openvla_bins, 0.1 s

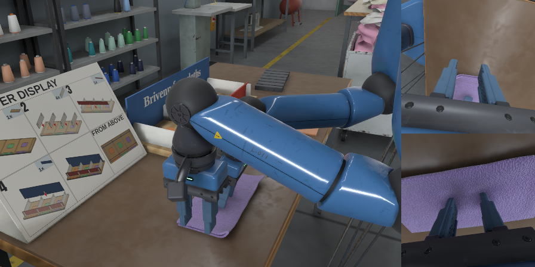R 56 148 850, -19 84 51, -41 40 -82, 39. L -5 150 624, 3 87 50, -90 -19 39, 36. Base. Camera 527, -1 -90 -44

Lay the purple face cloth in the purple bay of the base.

128 128 128 128 128 127 92 128 128 128 128 128 128 98 128 128 128
